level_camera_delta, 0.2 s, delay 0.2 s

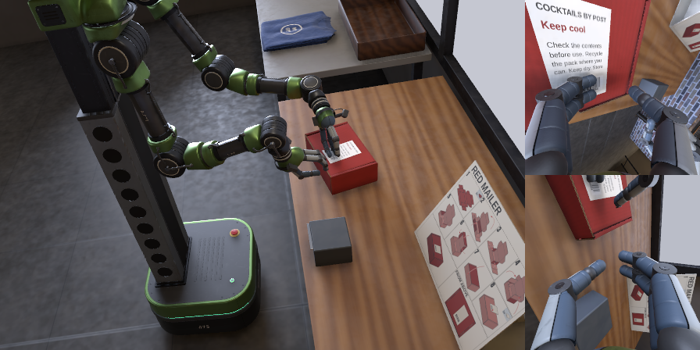R 20 1075 1186, 74 64 21, 65 -76 0, 18, tips 0 -18 145, 12 17 147, -12 17 147. L 78 1121 1313, 16 80 -58, 22 -60 -77, 45, tips 0 32 145, 12 -30 147, -12 -30 147. Base. Camera 1235, -10 67 74, 99 15 0

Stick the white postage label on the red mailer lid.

R500500500500500500501t500500500i500500500m500500500 L500506500500500500502t500499500i500497500m500498500 B500500500
